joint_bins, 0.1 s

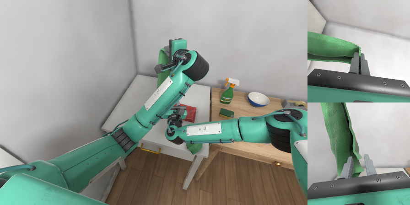R joints 78 6 -122 85 -32 -82 127, 699 81 1089, 95 25 21, 25 -97 0, 28. L joints 48 -3 -34 100 -47 -96 133, 716 130 1324, 81 56 -17, 14 10 99, 3. Torso joints 792. Base. Head 16 44. Camera 136 23 1587, 69 20 -70, 28 -96 0

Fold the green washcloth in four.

128 128 128 128 129 129 128 10 128 128 128 128 128 128 128 1 128 128 128 128 128 128
